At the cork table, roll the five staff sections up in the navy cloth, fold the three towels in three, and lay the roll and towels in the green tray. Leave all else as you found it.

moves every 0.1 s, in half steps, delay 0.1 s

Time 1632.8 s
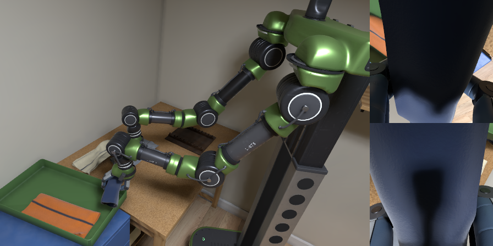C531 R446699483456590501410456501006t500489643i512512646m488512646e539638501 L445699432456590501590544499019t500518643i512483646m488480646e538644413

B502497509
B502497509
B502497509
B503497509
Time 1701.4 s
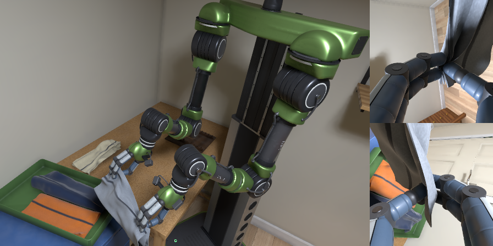C531 R454657411431553450457415469000t500490643i512501645m488502645e522655498 L483657362431553450543585531000t500524643i512509642m488508643e581656417

R501508501e499508499 L501508501e499508499
R501522501e499524499 L501522501e499524499
R501540501e499540499 L501540501e499540499
R501554501e501550501 L501554501e501550501
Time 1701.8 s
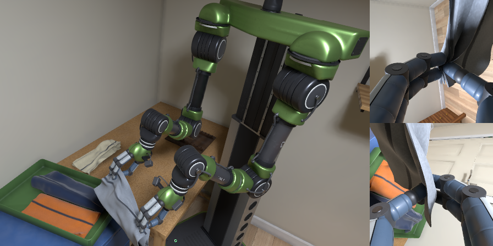C531 R454659411431553450457415469000t500490643i512501645m488502645e522658498 L483659362431553450543585531000t500524643i512509642m488508643e581659417

R501560501e501554504 L501560501e504552501
R503560503e501552504 L501560501e504552501
R503554503e501552501 L501554501e501552501
R503550503e500552500 L501550501e499552499
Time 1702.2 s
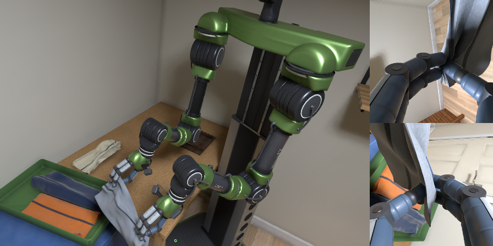C531 R454668411431553450457415469000t500490643i512501645m488502645e523665499 L483669362431553450543585531000t500524643i512509642m488508643e581666417

R501548501e499552499 L501548501e499552499
R500550503e499552499 L501550501e499552499
R500550503e499552499 L501550501e499552499
R501546501e497552497 L501546501e497552497
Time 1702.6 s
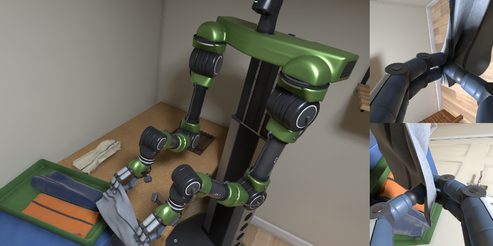C531 R454677411431553450457415469000t500490643i512501645m488502645e523674499 L483677362431553450543585531000t500524643i512509642m488508643e581675417

R501536501e496548493 L503536503e493550496
hold
L501506501
hold
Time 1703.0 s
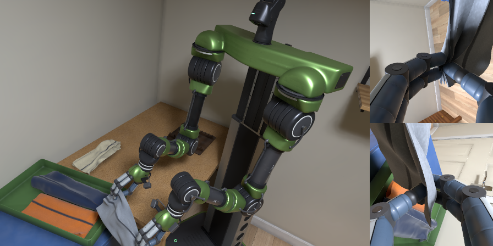C531 R454684411431553450457415469000t500490643i512501645m488502645e522683498 L483684362431553450543585531000t500524643i512509642m488508643e581684417

hold
hold
hold
hold
hold
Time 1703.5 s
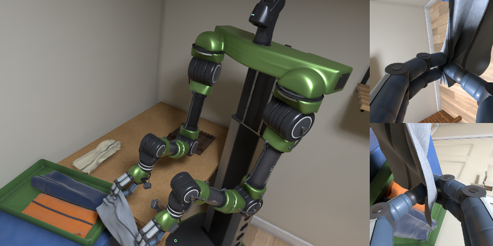C531 R454684411431553450457415469000t500490643i512501645m488502645e522682498 L483684362431553450543585531000t500524643i512509642m488508643e581683417

hold
hold
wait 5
R494498503 L499498504
R486498506500498500500 L493498507501498499500
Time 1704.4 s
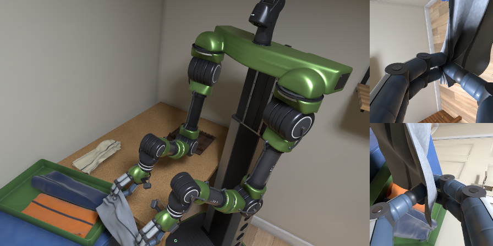C531 R454684411431553450457415469000t500490643i512501645m488502645e522682498 L483684362431553450543585531000t500524643i512509642m488508643e581683417

R470498507501494499500 L482498513504496499500
R453500510503492497500 L470498519506492497500
R441500512503490497500 L461498526506490497500
R429500514503488497500 L455498529506490497500
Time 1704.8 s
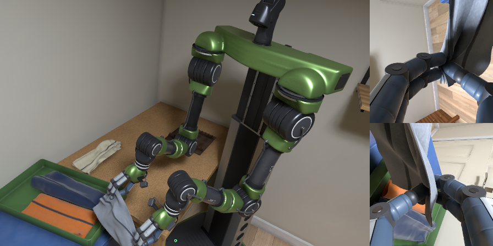C531 R449684412433554449457416467000t500490643i512501645m488502645e520682497 L480684364433555450543584533000t500523643i512509642m488508643e578683416

R424498515504488499500 L451496533506490500500
R422496516504488499500 L451496533506490503500
R424498515506488497500 L449496534507490504500
R424498515504486496500 L449496534508490503500
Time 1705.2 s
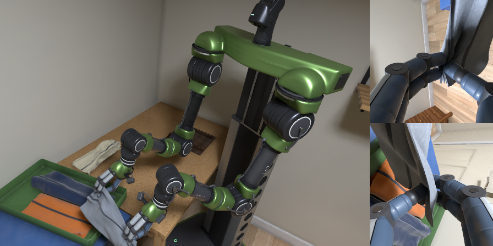C531 R437685414438556446459417462000t500490643i512501645m488502645e514680494 L472684369436557448542582539000t500523643i512509642m488508643e571681415

R424496512503486497500 L449496534508490500500
R422496513503488497500 L448496533508490500500
R422498513504488499500 L446496534508490500500
R422498513506488497500 L446496534510488499500
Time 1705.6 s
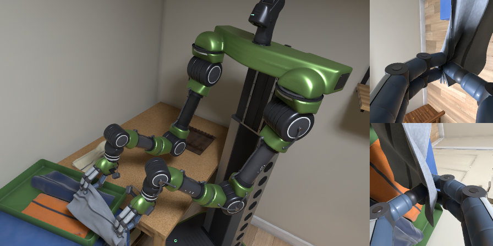C531 R422684416444559442460419456000t500490643i512501645m488502645e503676490 L462684375440559446538580546000t500523643i512509642m488508643e561678415

R424498512506486497500 L446496534510488499500
R424496512504486496500 L445496536510490496500
R424496512503488497500 L445496536510490496500
R424496512503488497500 L444496537511490494500
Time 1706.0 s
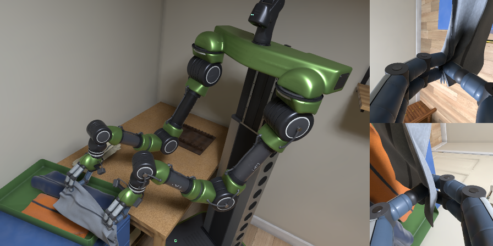C531 R410685418450562439462421451000t500490643i512500645m488502645e495673488 L453684380444562446536577552000t500523643i512509642m488508643e553675415

R424498512504488499500 L445496536511488494500
R424498512506486497500 L444496537513488493500
R422496510506486497500 L444496537511488491500
R424496509504486496500 L441494537511488489500
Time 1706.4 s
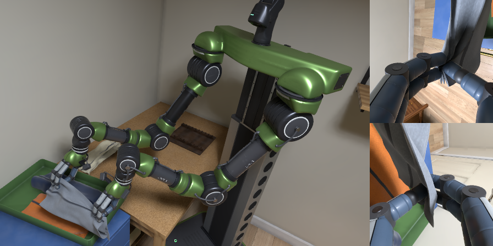C531 R396685419456564437464423447000t500490643i512500645m488502645e484666486 L443684386450568446535572559000t500523643i512509642m488508643e542670416

R424496509503486497500 L439494538511488486500
R425496510504488499500 L439494538511488486500
R424496509506488497500 L441496540511490489500
R425496507506488497500 L442496538510490493500
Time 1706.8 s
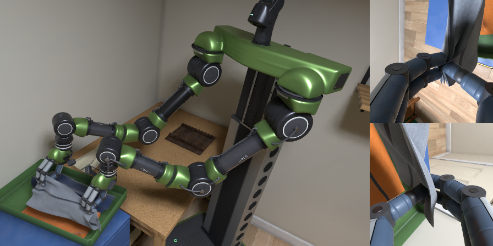C531 R381685421463567435468425442000t500490643i512500645m488502645e470654484 L431683394461576448535565567000t500523643i512509642m488508643e527657418

R431496507504488499500 L446494534508490494500
R441496506504488499500 L452494531508490497500
R456496507 L465496524507492499500
R473494504501494499500 L479496516
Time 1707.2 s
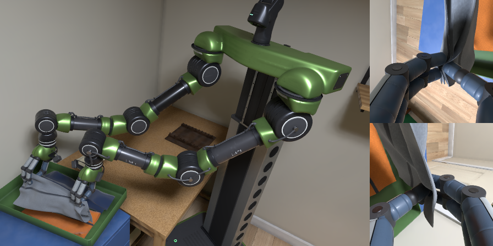C531 R370685422469569434471427438000t500490643i512500645m488502645e461644483 L422683399467579449534561572000t500523643i512509642m488508643e519649419

R489496503 L492496509
hold
L503498500
hold
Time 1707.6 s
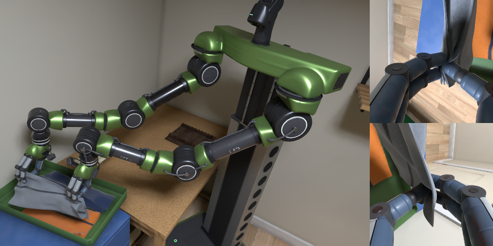C531 R366685423471569434472428437000t500490643i512500645m488502645e457638483 L419683402468580450532559574000t500523643i512509642m488508643e516645420

hold
hold
hold
R506496497 L506498497
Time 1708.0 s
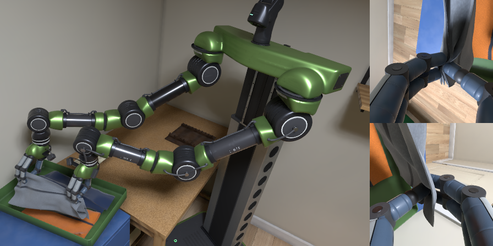C531 R366685423471569434472428437000t500490643i512500645m488502645e457638483 L419683401468580450533559574000t500523643i512509642m488508643e516645420

R506496494
hold
hold
L504498499
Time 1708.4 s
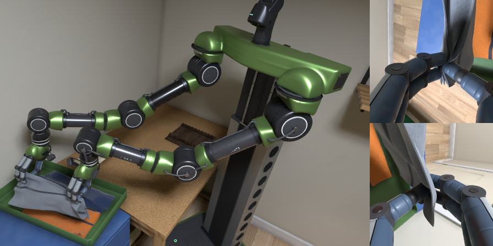C531 R366685422471569434472428437000t500490643i512500645m488502645e457637482 L419683401468580450533559574000t500523643i512509642m488508643e517646420

hold
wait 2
R504502501 L504502499
R504514501e497510497 L504514499e494510497
R504532501e497526497 L503532500e494526497
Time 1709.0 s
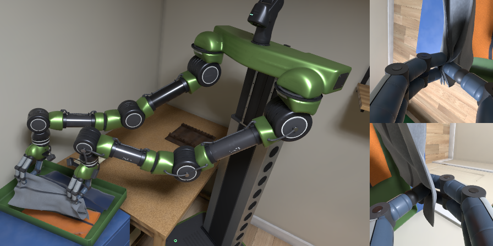C531 R366685422471569434472428437000t500490643i512500645m488502645e457637482 L419683401468580450533559574000t500523643i512509642m488508643e517646420

R504546501e497540497 L503546500e494540497
R503548500e496542496 L503548500e494542497
R503538500e496536496 L503538500500500500500e494538497
Re496520496 L504522499
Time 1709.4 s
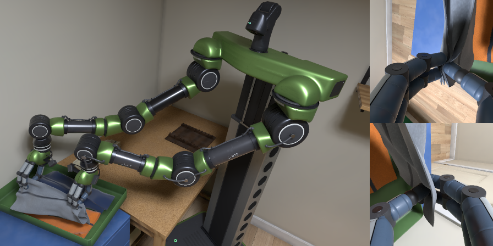C531 R366693422471569434472428437000t500490643i512500645m488502645e457644482 L419691401468580450533559574000t500523643i512509642m488508643e517652420

hold
hold
R506498500
hold
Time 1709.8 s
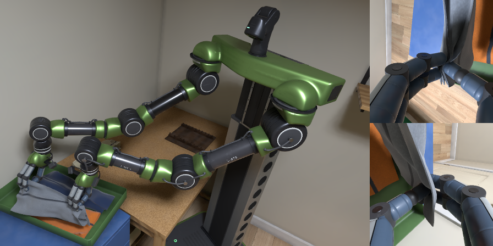C531 R366694422471569434472428437000t500490643i512500645m488502645e457647482 L419693401468580450533559574000t500523643i512509642m488508643e516655420

hold
L503498500
hold
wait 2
R503506500e494500497 L503506500e496504499
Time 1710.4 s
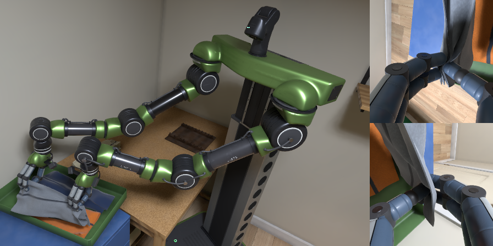C531 R366695422471569434472428437000t500490643i512500645m488502645e457647482 L419693401468580450533559574000t500523643i512509642m488508643e516655420

R503520500e494514497 L503520500e496518499
R503532500e497528497 L504534499e496530499
R503534500e497530497 L504534499e496532499
R503522500e497518497 L504524499e496520499
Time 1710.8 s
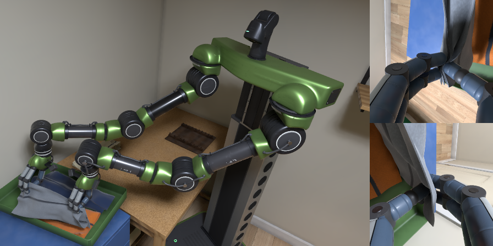C531 R366699422471569434472428437000t500490643i512500645m488502645e457650482 L419697401468580450533559574000t500523643i512509642m488508643e516658420

hold
hold
hold
L503498500
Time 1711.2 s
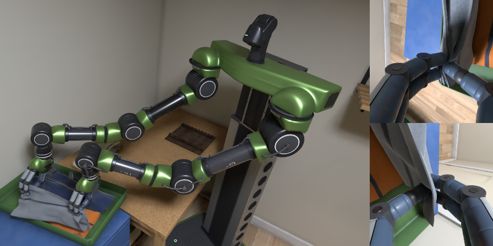C531 R366701422471569434472428437000t500490643i512500645m488502645e457654482 L419699401468580450533559574000t500523643i512509642m488508643e516662420

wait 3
R506496500
L504498499
R504496499 L503500494
R501498496503500500500 L499502487501500499500
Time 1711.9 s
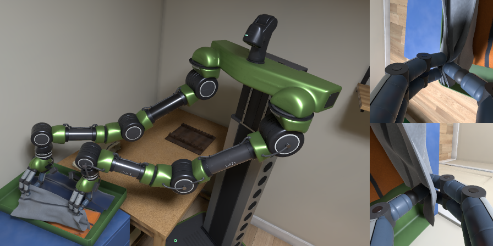C531 R366701422471569434472428437000t500490643i512500645m488502645e457654482 L419699401468580450533559574000t500523643i512509642m488508643e516661420

R501496493504500499500 L496506479504500499500
R501496493507500499500 L493510473
R501496493507500499500 L493516473504500499500
R503498494507500499500 L496518479504500499500
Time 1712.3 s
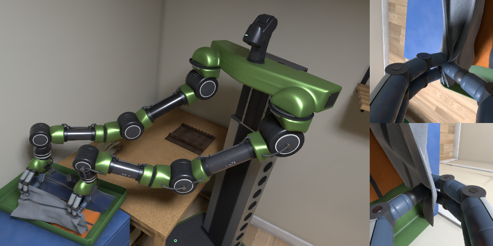C531 R366701421471571435471429435000t500490643i512500645m488502645e456651481 L418700398469581451533558575000t500523643i512509642m488508643e515660418

R503500500507500499500 L500520489506500497500
R506506506507500499500 L504524501506500497500
R509514514507500496500 L509524514506500497500
R510522518507500496500 L511526523507500499500
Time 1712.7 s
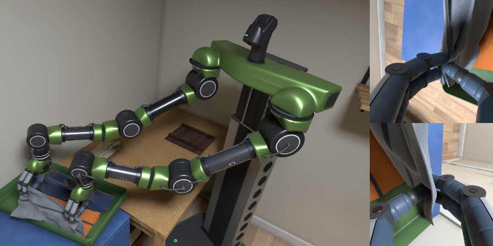C531 R365701421472574438470432432000t500490643i512500645m488502645e455648479 L417704396470583453534555576000t500523643i512509642m488508643e514658416

R511526523508500497500 L513524527507500499500
R513526524507500499500 L514524525507500499500
R513526524508500497500 L513520524506500497500
R511524525507500496500 L511518523506500497500
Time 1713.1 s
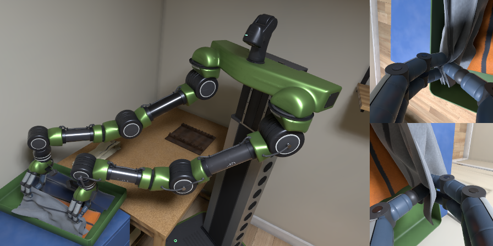C531 R367706424474577442469436430000t500490643i512500645m488502645e455649480 L419709400471585457535552578000t500524643i512509642m488508643e515660417

R511522525508500497500 L510516524506500497500
R513520527508500497500 L513516524
R514520528508500497500 L514514525504500499500
R514518528508500497500 L514514525504500499500
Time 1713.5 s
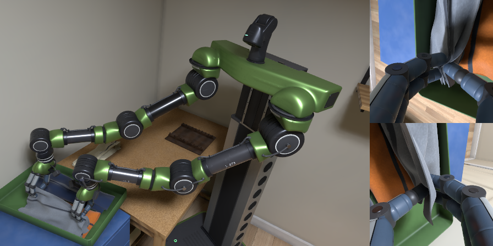C531 R368711429476580445467440427000t500490643i512500645m488502645e456651481 L420712404473587459535549580000t500524643i512509642m488508643e516661418

R514520528 L511514525506500497500
R514520528506500497500 L511514525506500497500
R511520528507500496500 L511514525506500497500
R511518528508500497500 L513514524506500497500
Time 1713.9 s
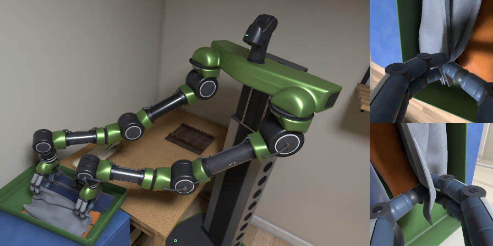C531 R370715434477583449466444424000t500490643i512500645m488502645e457654483 L422715409474589462536546581000t500524643i512509642m488508643e517662420

R511516525508500497500 L511512523506500497500
R513514521 L510510518
R510508516504500499500 L509506514503500500500
R507504510 L507504510503500500500
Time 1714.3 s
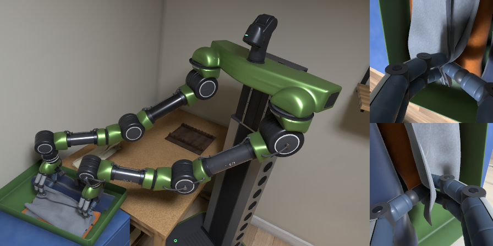C531 R371718438479585452465448422000t500490643i512500645m488502645e457655484 L423718413475590464537543583000t500524643i512509642m488508643e517663421

hold
hold
hold
hold
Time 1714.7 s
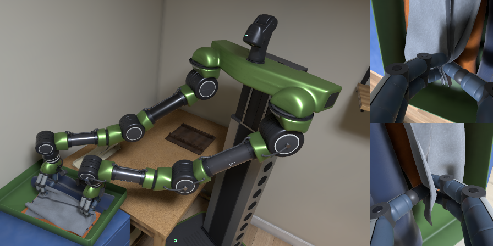C531 R372719439479586453465449422000t500490643i512501645m488502645e458656484 L423718414475590465537542583000t500524643i512509642m488508643e518663421

R506492503t500515492i500489493m500489494 L504500501t500487496i500505497m500507496
R507488507t500504498i500502499m500502499 L506502506503500500500t500494499i500490502m500492501
R509486511t500487502i500518502m500520502 L507500507504500499500t500503502i500473505m500473504
R509486511t500479503i500524502m500526502 L507498510t500509503i500468505m500469504
R509486511501500499500t500478503i500524502m500524502 L507494510i500475503m500475502
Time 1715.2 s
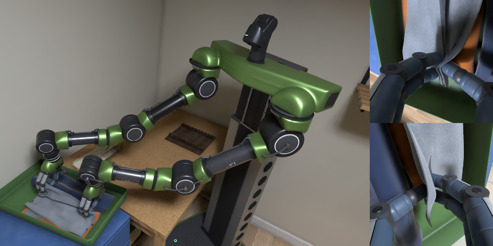C531 R372718440479586453465449422000t500489643i512505645m488507645e458657485 L424719415476591466537541584005t500522643i512500644m488499644e518664421

R507486513i500517500 L507494510501500499500t500506501i500481501m500482500
R507488513504500499500t500492500i500509500m500506500 L506494508m500490500
R507488513t500495500 L506492508503500500500
R507488513t500496500i500501500 L506490508
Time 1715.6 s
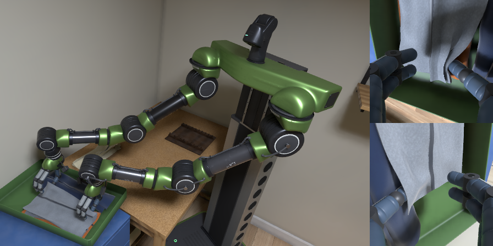C531 R373716442479587454465450421045t500468645i512530647m488530647e459659486 L424718417477592467537539584043t500531646i512471647m488471647e518664422

R509488514501500499500 L507488510503500500500
R507488513t500499500 L507486510
R509488511503500500500 L507486510
R509488511503500500500t500501500 L507484510
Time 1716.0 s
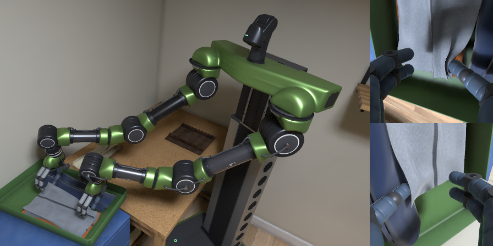C531 R373714444480587455464451420048t500466645i512530647m488531647e460660487 L425717418477592469537538585045t500531645i512470647m488470647e518664422

R509488511 L506484508501500499500
R507488513503500500500t500502500 L506484508
R507490513504500499500t500502500 L504484510
R507488510 L507486510
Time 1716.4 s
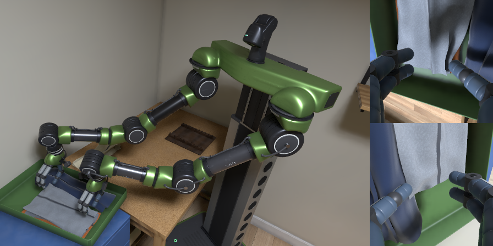C531 R374713446480588456464452420047t500467645i512530647m488531647e460661487 L426714420477592469537538585045t500531645i512470647m488470647e518664422

R506486508 L507484510
R506486508 L506484508
R506486508 L506484508
R507486507 L506484508
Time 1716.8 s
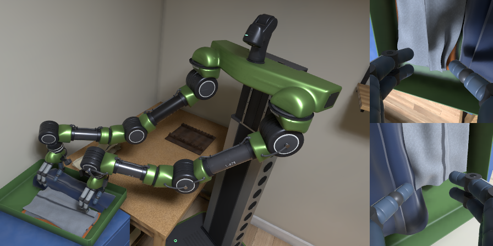C531 R375711448481589458464454419045t500468645i512530647m488531647e460662488 L426712422477592469537538585045t500531645i512470647m488470647e518664423

R506486506 L507484507
R506486506501500499500 L507484507
R504486507 L506484506
R504484507 L504484507
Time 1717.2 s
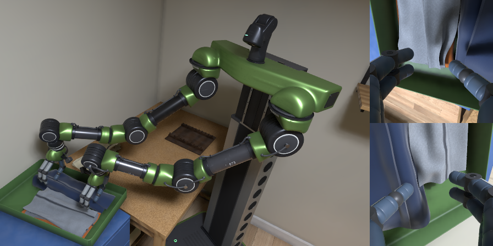C531 R375709449481589458464454419045t500468645i512530647m488531647e461662488 L427710423477592469537538585045t500531645i512470647m488470647e519665424

R506486508 L504484507
R507486507 L506484508
R507486507 L507484507
R506486506 L507484507
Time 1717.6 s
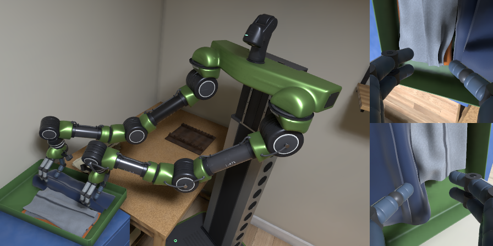C531 R376707451481589458464454419045t500468645i512530647m488531647e461662489 L427707424477592469537538585045t500531645i512470647m488470647e519664425

R504486507503500500500 L507484507
hold
hold
hold
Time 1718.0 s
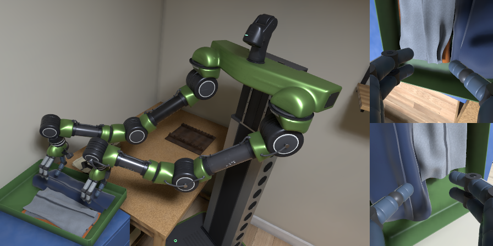C531 R376705452481589459464455418045t500468645i512530647m488531647e461662489 L428705426477592469537538585045t500531645i512470647m488470647e519665425

L503498500
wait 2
R503494500 L503494500
R503484500e497484500 L503486500e496484499
R503470500e497470500 L503470500e497470497
R504454499e497454500 L503454500e497454497
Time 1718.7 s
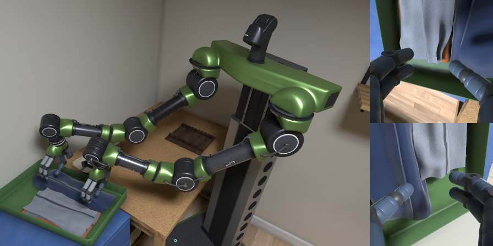C531 R376704452481589459464455418045t500468645i512530647m488531647e461662489 L428704426477592469537538585045t500531645i512470647m488470647e519664425

R506440500e496444499 L503442500e496444499
R506434500e496440499 L504436499e494440497
R503436500e496440499 L503436500e494440497
R503444500e496442499 L503444500e497444497
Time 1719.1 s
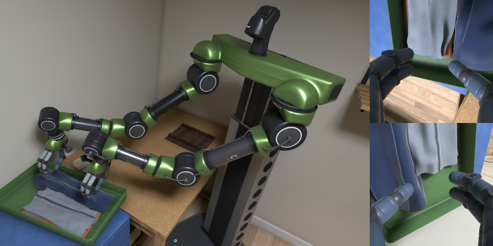C531 R376695452481589459464455418045t500468645i512530647m488531647e461654489 L428695426477592469537538585045t500531645i512470647m488470647e518656425

R503448500e496444499 L503448500e497444497
R503448500e497444500 L503450500e497444497
R503448500e497444500 L504448499e497444497
R504448499e497444500 L504448499e497444497
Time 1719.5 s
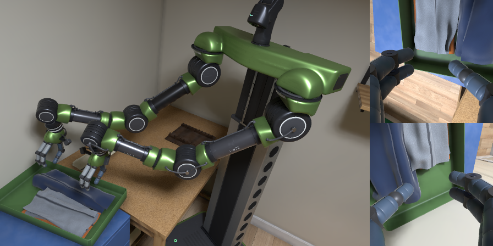C531 R376686452481589459464455418045t500468645i512530647m488531647e460645489 L427686426477592469537537585045t500531645i512470647m488470647e518647425

R504446499e497444500 L504446499e497444497
R504446499e497444500 L503446500e497444497
R503446500e496444499 L503446500e496444499
R503448500e496444499 L503448500e496444499
